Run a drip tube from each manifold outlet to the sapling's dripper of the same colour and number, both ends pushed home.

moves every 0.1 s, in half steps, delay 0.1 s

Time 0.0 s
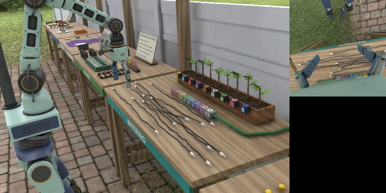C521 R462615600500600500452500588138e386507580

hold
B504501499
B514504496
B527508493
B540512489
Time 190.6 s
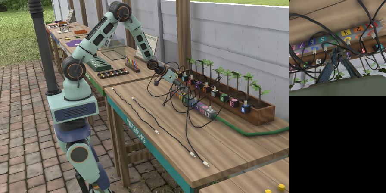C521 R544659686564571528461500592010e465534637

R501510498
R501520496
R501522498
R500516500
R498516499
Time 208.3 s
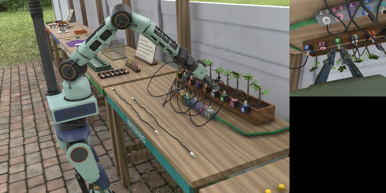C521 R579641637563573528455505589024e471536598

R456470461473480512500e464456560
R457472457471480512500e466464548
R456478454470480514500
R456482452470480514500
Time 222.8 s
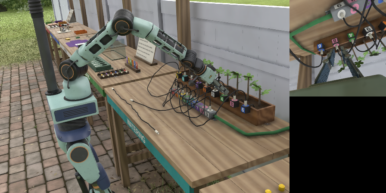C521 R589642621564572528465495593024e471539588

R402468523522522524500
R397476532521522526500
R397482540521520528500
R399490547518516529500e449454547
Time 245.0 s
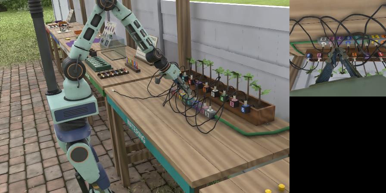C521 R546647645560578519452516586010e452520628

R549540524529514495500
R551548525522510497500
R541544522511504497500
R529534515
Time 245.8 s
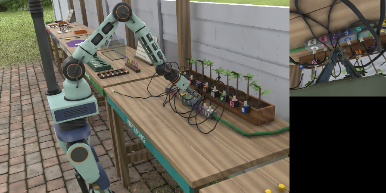C521 R560660651564571528460500592010e469535630

hold
hold
hold
hold
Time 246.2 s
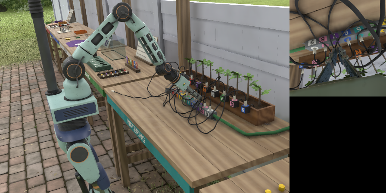C521 R559660651564571528460500592010e469535630

hold
hold
hold
hold
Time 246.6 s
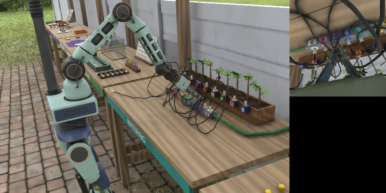C521 R559660651564571528460500592010e469535630

hold
hold
hold
hold
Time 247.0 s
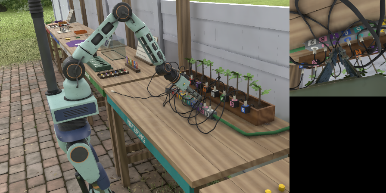C521 R559660651564571528460500592010e468535630

hold
hold
hold
hold
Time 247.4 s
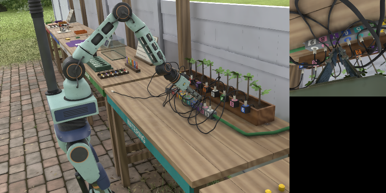C521 R559660651564571528460500592010e468535630

hold
hold
hold
hold
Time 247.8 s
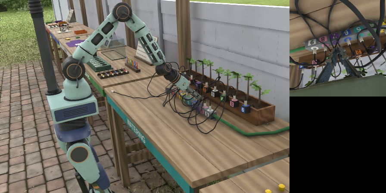C521 R559660651564571528460500592010e469535630

hold
R500508500502500501500
R500516500
R501520498501500503500
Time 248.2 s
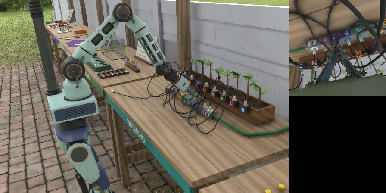C521 R559661651564571529460499592010e469535630

R499518497
R498518499
R498518499499500502500
R496522499499500504500
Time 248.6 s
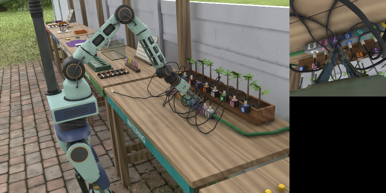C521 R559664651564571529460498592010e471537630

R492528498498500508500e507512511
R490532497e507514511
R490538497495502509500e510514503
R489542496494500511500e513516500
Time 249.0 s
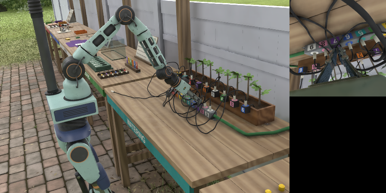C521 R560665651564571529460498592010e472539631

R489548496493500515500e513518498
R487556496493500515500e516520497
R485560495493500517500
R485562495
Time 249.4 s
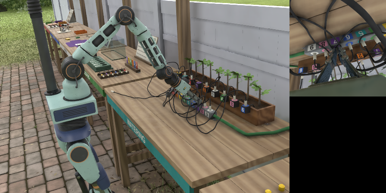C521 R560665651564572529460498592010e472540631

R489550496494500513500
R492526498496500505500
R498504499501500498500
R500498500501500496500
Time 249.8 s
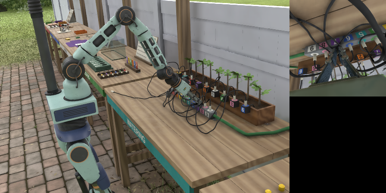C521 R559666651563572529460498592010e472539631

hold
hold
R499496502501500498514
hold
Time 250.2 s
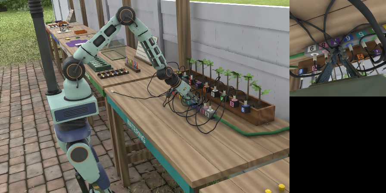C521 R559666651563572529460498592010e472539631

R500500500
hold
R498500499
R487488496
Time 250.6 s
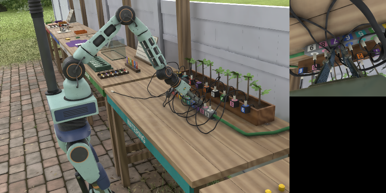C521 R559666651564571529460498592024e472539631

R472472489
R456456486499504502500
R445448487500508506500
R444452497504514514500
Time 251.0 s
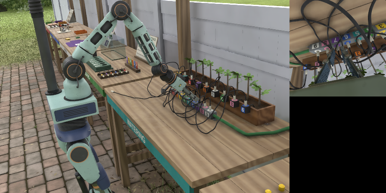C521 R552659649563572528462498593024e467533630

R448460504506522521500
R448466511507526525500
R445468516507528525500
R443472520507528525500
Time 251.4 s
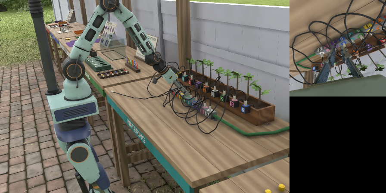C521 R540650650556580521479489597024e455521626

R441476527509526526500
R436478534509526526500
R433480537509524526500
R428484546510524526500
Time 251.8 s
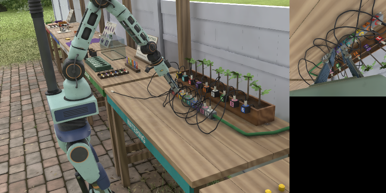C521 R527644656544588516502481598024e446515622

R428486548510524526500
R423488557512524527500
R420490565512524527500
R420494567512522527500
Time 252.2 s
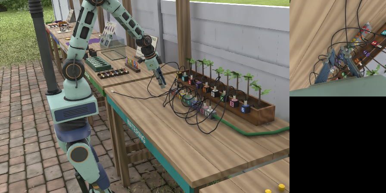C521 R510641667529594517524476594024e440512622

R419498570513520525500
R420502573513518525500
R420504573513516525500e509504505
R424508574513514525500
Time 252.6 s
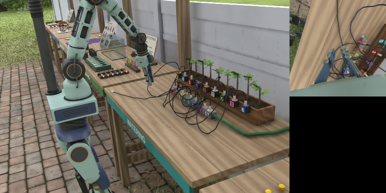C521 R493641683514597522542474587024e437511624

R426510575513514525500
R424512579513512525500
R425514577514510523500
R425516577513510525500
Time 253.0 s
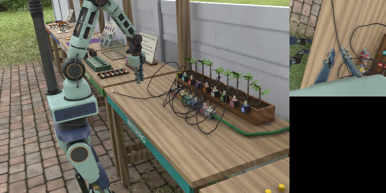C521 R476643699499595530556476579024e440513627

R429520578513508525500
R430524580513506525500
R431526579511506525500
R431530579512506527500
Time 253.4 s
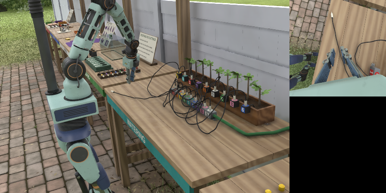C521 R462647714486592537563479575024e448518633

R433534579512506527500
R438540577512506529500
R441546573511504531500e581590528
R444554568512502533500
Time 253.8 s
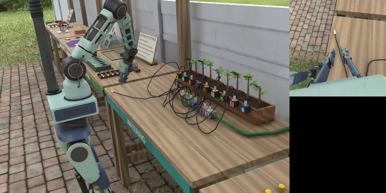C521 R445655733467583546571490570024e460530641

R455558561510502533500
R468552542507502523500
R479542527505502512500
R491522510
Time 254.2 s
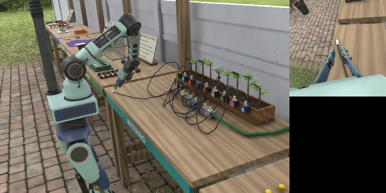C521 R437666744452572550573500569024e475552647

hold
hold
R502500501
hold
hold
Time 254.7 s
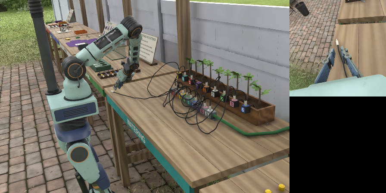C521 R435669745452571551573500568024e476556648

hold
R490504511500500500497
R479510525
R468518534500502500500
R465524537
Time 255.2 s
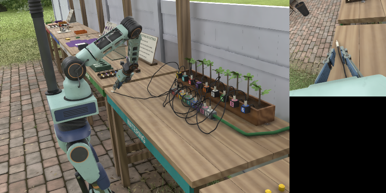C521 R433670748452571551573500568021e475557651

R470526534
R479526525500502500500
R488522511
R494520504
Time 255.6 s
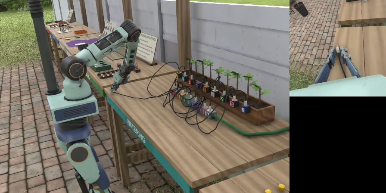C521 R427675755452571552574501568021e474563658

R497512501
hold
R500504500500500500479
hold
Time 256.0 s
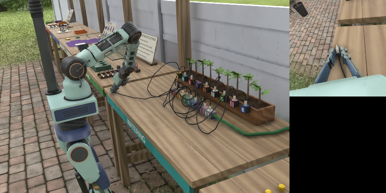C521 R426677755452571552574500567021e474565659

hold
hold
hold
hold
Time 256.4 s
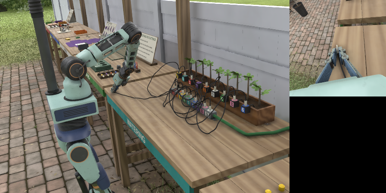C521 R427677756452571552574500567011e474565659

hold
hold
hold
hold
R504488495498496493500
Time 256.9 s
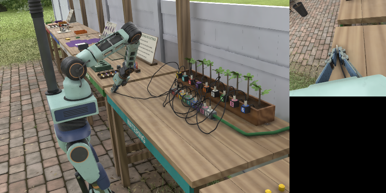C521 R427677756453571552574500567010e474565659

R509474490496492486500
R517458487494488479500
R521450480494484473500
R528444473493482468500
